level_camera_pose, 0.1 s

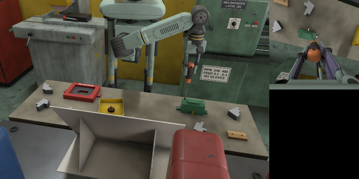R 268 465 911, 0 100 0, -100 0 -8, 31. Base. Camera 1594, 2 54 84, 100 -3 0
R567616478500600500400500492031 B500500500

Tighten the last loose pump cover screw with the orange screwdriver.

R567616478500600500417500444022
